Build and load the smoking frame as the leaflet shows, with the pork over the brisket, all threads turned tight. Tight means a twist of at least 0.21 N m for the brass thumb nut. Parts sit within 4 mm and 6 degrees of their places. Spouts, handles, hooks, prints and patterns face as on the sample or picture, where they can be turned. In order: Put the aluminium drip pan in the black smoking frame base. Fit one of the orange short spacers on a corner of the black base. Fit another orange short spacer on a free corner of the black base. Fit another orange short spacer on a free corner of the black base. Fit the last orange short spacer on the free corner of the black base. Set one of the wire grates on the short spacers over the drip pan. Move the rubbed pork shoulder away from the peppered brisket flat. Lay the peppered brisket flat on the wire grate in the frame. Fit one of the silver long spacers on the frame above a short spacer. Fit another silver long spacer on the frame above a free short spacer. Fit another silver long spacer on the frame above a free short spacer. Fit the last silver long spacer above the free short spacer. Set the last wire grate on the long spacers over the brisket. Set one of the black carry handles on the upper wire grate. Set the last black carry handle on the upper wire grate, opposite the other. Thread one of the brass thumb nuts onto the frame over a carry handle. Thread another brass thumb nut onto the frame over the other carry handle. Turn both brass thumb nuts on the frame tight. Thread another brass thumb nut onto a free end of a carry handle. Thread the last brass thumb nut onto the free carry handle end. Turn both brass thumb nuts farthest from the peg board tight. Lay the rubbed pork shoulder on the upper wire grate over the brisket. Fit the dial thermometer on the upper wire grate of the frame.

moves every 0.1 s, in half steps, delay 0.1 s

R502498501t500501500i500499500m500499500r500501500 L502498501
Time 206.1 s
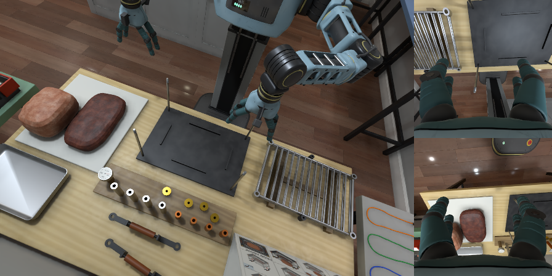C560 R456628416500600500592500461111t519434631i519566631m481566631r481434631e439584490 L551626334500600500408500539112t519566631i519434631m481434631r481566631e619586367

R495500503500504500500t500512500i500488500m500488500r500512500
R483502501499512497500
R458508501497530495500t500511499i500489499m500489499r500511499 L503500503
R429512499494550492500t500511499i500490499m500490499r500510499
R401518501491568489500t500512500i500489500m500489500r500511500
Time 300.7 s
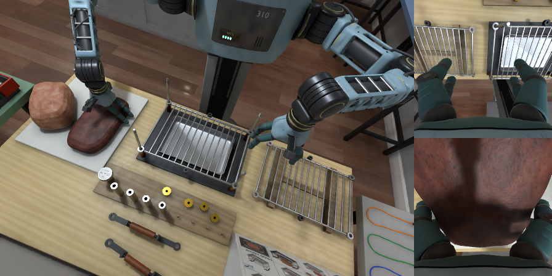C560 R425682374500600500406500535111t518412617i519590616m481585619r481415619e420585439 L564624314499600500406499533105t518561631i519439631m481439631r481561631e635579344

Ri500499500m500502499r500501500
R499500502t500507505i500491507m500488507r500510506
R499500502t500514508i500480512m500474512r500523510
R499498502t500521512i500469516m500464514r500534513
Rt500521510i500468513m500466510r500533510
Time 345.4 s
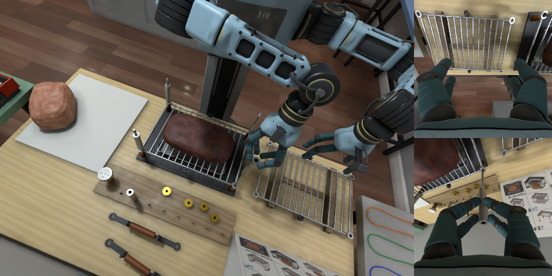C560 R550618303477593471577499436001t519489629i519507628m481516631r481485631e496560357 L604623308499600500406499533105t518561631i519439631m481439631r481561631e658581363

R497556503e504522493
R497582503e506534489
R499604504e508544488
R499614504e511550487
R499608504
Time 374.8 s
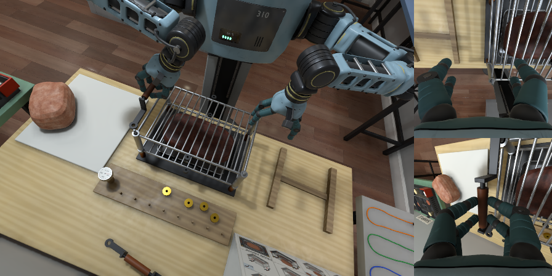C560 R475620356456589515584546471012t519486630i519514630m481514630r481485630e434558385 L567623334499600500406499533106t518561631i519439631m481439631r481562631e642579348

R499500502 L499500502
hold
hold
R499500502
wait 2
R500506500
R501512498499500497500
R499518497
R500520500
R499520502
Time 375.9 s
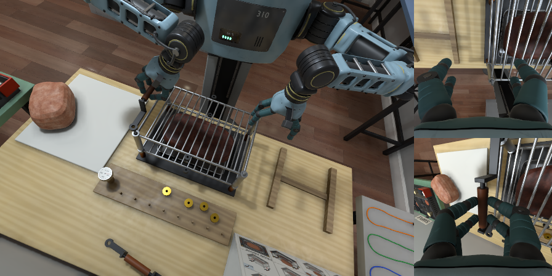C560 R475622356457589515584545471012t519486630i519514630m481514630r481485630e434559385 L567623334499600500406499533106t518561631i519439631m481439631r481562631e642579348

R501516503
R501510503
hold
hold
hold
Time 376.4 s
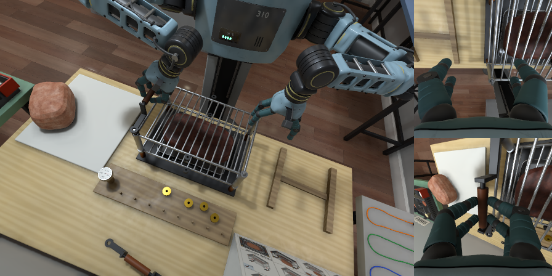C560 R475625356457589515584545471012t519486630i519514630m481514630r481485630e434560385 L567623334499600500406499533106t518561631i519439631m481439631r481562631e642579348

hold
R499510502i500483492m500484493r500518492
R499518502
R501524503
R501524503t500509497i500487495m500488496r500513495
Rt500503499i500496499m500496499r500505499
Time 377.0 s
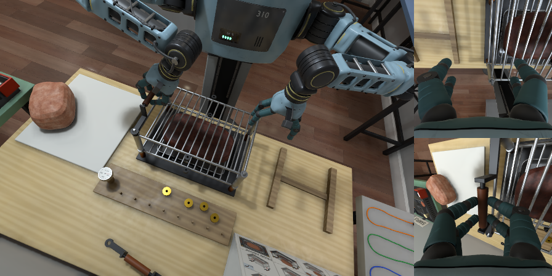C560 R475628356457589515584545471012t519486630i519514630m481514631r481485630e434561384 L567623334499600500406499533106t518561631i519439631m481439631r481562631e642579348

Rt500499500i500501500m500501500r500499500
Rt500497500i500503500m500503500r500497500
R499502502t500495500i500505500m500505500r500495500
Rt500492500i500508500m500509500r500492500
Rr500494500
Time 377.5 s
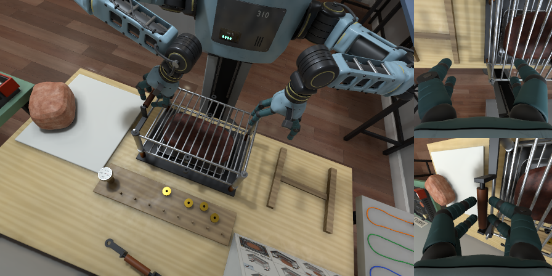C560 R475629356457589514584545471024t519479630i519519631m481519631r481479631e434561383 L567623334499600500406499533106t518561631i519439631m481439631r481562631e642579348

Rt500497500m500505500
hold
R502496501
R508484501
R515470494500498500500t500499500i500502500m500501500r500499500
R518460479500492500500e523476487
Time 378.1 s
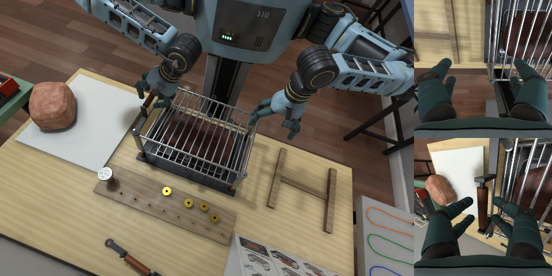C560 R475628356457589514585545471031t519476630i519524631m481524631r481476631e434561383 L567623334499600500406499533106t518561631i519439631m481439631r481562631e642579348

R519458456500480500500
R513468422500462500500
R506482394499446502500
R498496373499434502500
R494508361499428502500e528506465
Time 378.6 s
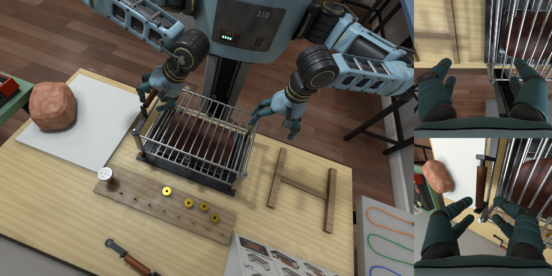C560 R478622343455589506588545488034t519475631i519525631m481525631r481475631e439558378 L567623334499600500406499533106t518561631i519439631m481439631r481562631e642579348

R491520358497426501500e528510467
R491532358497426501500
R491544362497426501500
R490556366497428501500
R491566368496430501500
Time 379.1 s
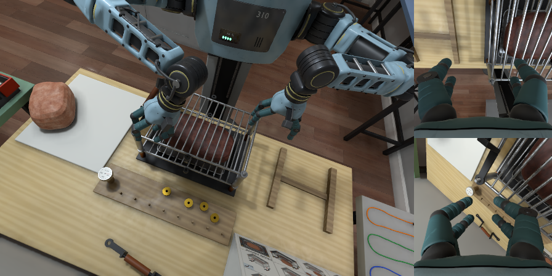C560 R477627316457589486584545530034t519475631i519525631m481525631r481475631e444562372 L567623334499600500406499533106t518561631i519439631m481439631r481562631e642579348

R491572370496432501500e520544466
R492574373496432501500e524544466
R492576373496432501500e526548466
R489576374496432501500e531554464
R489576374496432501500
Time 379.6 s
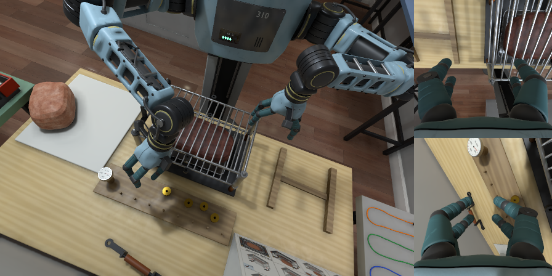C560 R476641290467589469563545563034t519475631i519525631m481525631r481475631e449570365 L567623334499600500406499533106t518561631i519439631m481439631r481562631e642579348

R489574376496434501500
R491570383496438501500
R492558403496448501500
R494544429496460501500
R495526458
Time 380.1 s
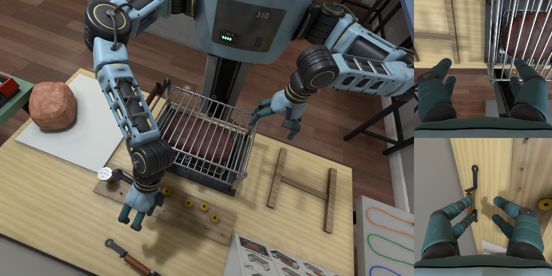C560 R474654268482589458534545582034t519475631i519525631m481525631r481475631e458583358 L567623334499600500406499533106t518561631i519439631m481439631r481562631e642579348

hold
hold
R500502500498498499500
R499500502
hold
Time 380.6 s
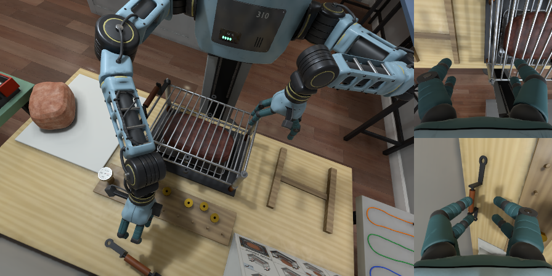C560 R474657264485588456528547584034t519475631i519525631m481525631r481475631e459585358 L567623334499600500406499533106t518561631i519439631m481439631r481562631e642579348

hold
B500501500
B504506496
B512516488
B522528479
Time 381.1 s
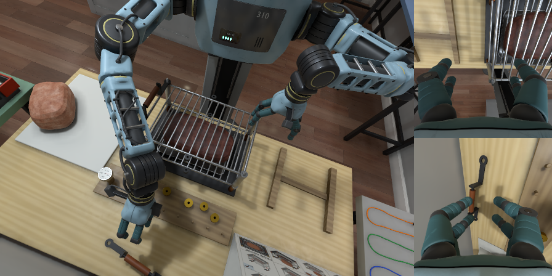C560 R473656263485588455529547583034t519475631i519525631m481525631r481475631e460585357 L568623332499600500406499534106t518561631i519439631m481439631r481562631e643579345

B530538472
B536545468
B539550465
B539550464
B537547465
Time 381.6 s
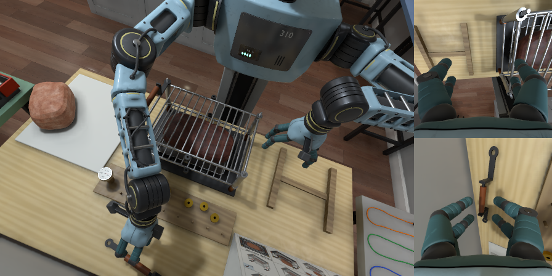C560 R475657249479588458539547579034t519475631i519525631m481525631r481475631e472585346 L578624305499600500411499546106t518561631i519439631m481439631r481562631e653579313

B533541469
B527534475
B518523483
B509511492
hold
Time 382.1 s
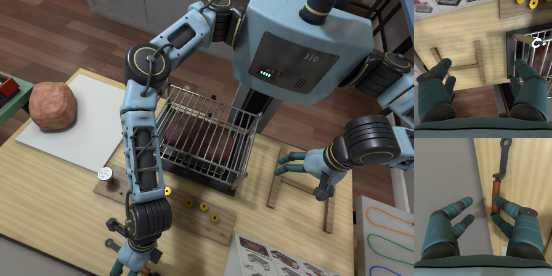C560 R475657242476589460544547577034t519475631i519525631m481525631r481475631e478585338 L581624291499600501414499552106t518561631i519439631m481439631r481562631e656579291

hold
hold
hold
hold
hold
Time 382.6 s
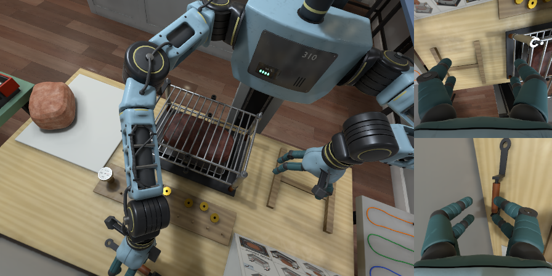C560 R474657243477588460544547577034t519475631i519525631m481525631r481475631e479585338 L580624292499600500414499551106t518561631i519439631m481439631r481562631e656579291

hold
hold
R501514504 L516500497
R503536503 L536500487
R506568502 L570502473
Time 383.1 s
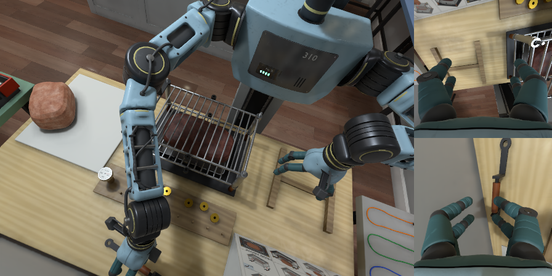C560 R474659243477588460544547577034t519475631i519525631m481525631r481475631e479586338 L582624292499600500414499551106t518561631i519439631m481439631r481562631e658579292

R506590502 L594502464
R505588504 L596502465
R503568503497498501500t500505500i500495500m500494500r500505500 L582500470
R501542503t500511500i500489500m500488500r500511500 L552500484
Rt500511500i500489500m500488500r500511500
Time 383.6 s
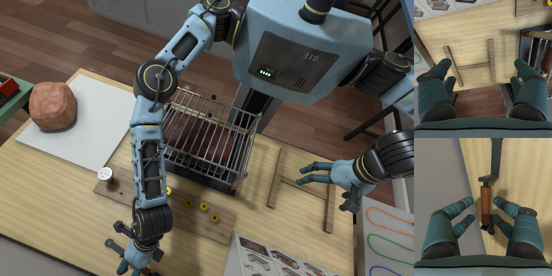C560 R475673242477588459544547577025t519480631i519521631m481520631r481479631e483595336 L597624285498600500414498551106t518561631i519439631m481439631r481562631e672581300

R499510504500500500500t500501500i500498500m500498500r500502500
Rt500503498i500493497m500493497r500507497
Rt500508497i500487495m500486494r500513495
Rt500511496i500483493m500482492r500517493
Rm500484493
hold
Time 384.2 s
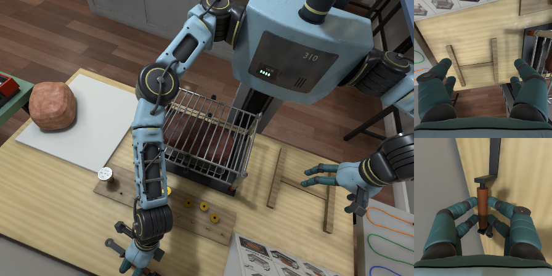C560 R475674243477588459544547577012t519485630i519514630m481514630r481485630e484596336 L598624285499600500414499551106t518561631i519439631m481439631r481562631e673581301

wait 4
L497498501
hold
hold
hold
R501484504
R506466508
R523438525e466448514
R546418545e451426526
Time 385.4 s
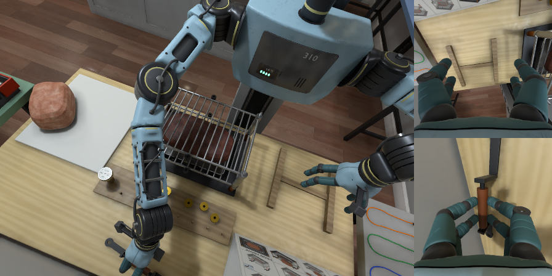C560 R475672243477588459544547577012t519485630i519514630m481514630r481485630e481593337 L598624285499600500414499551106t518561631i519439631m481439631r481562631e673581301

R565406564e449412533
R576402576
R583400580
R585400581
R587402582
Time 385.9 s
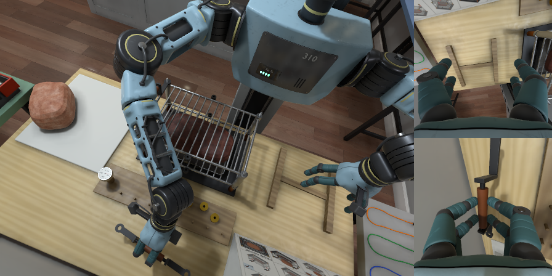C560 R488655254477588458544548576012t519485630i519514630m481514630r481485630e472577344 L598624285499600500414499551106t518561631i519439631m481439631r481562631e673581301

R585402581
R585402581
R587402582e499440521
R587402582502504501500
R590406585502508501500
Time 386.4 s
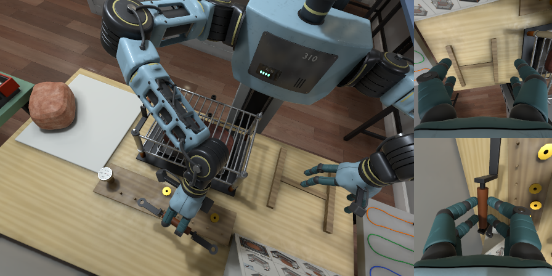C560 R504636269477588458544548576012t519485630i519514630m481514630r481485630e470566349 L598624285499600500414499551106t518561631i519439631m481439631r481562631e672581301

R593414588502516501500 L501500503
R596424591503526499500
R599436596501542498500e556448477
R602448599500556500500e575448464
R605462603502572501500e594452453
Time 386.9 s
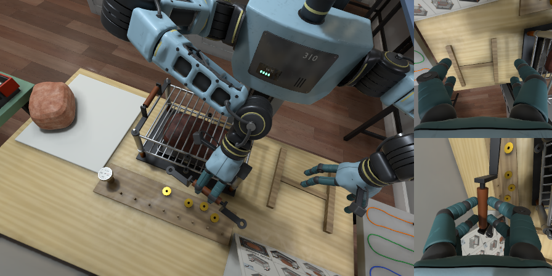C560 R522621286471588463555547569012t519485630i519514630m481514630r481485630e477556348 L598624285499600500414499551106t518561631i519439631m481439631r481562631e673581301

R609474604502584501500e609464446
R608486606502596501500e618476444
R607492608502602501500e618486449
R604496611500606500500e613492458
R599498613500606500500e601496468
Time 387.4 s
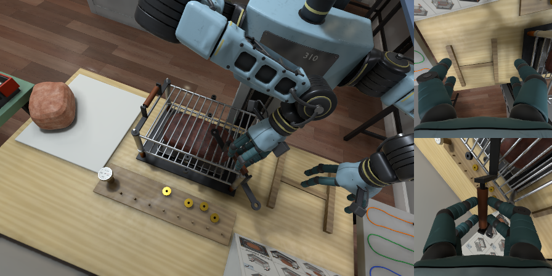C560 R541617305455588485584547528012t519485630i519514630m481514630r481485630e498550338 L598624285499600500414499551106t518561631i519439631m481439631r481562631e673581301

R587500611500600500500e581498479
R573502602503590499500e561498487
R552510578503568499500e539504490
R533518553503546499500
R516518528
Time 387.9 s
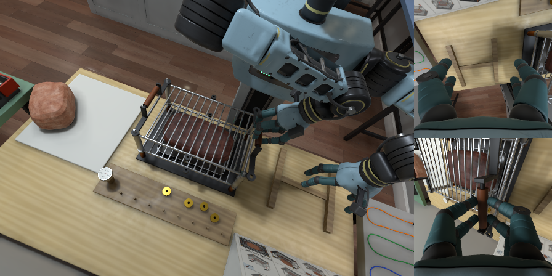C560 R557619325455588513585547475012t519485630i519514630m481514630r481485630e510550335 L598624285499600500414499551106t518561631i519439631m481439631r481562631e672581301

R508512515
hold
hold
hold
hold
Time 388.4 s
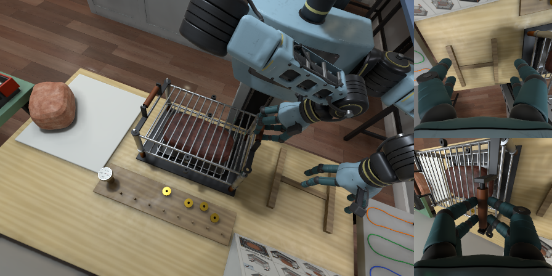C560 R558620327456588516584547471012t519485630i519514630m481514630r481485630e510551335 L598624285499600500414499551106t518561631i519439631m481439631r481562631e672581301

hold
hold
R497500503
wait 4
R497506501498500499500
R497512501
